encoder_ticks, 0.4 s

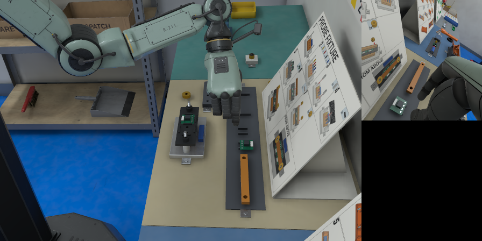R joints -38 27 75 -38 -107 104, 601 241 99, 12 3 -99, 29 -96 0, 10, tips 19 35 149, 21 76 150, 8 52 89, -13 48 80. Torso joints 723. Camera 841 -585 771, -34 71 -62, 92 37 -8
1615,2356,2897,1611,833,3231,10,19,35,149,21,76,150,8,52,89,-13,48,80,723

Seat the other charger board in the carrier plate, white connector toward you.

1652,2443,2697,1641,890,3231,11,19,35,149,21,76,150,8,52,89,-13,48,80,723
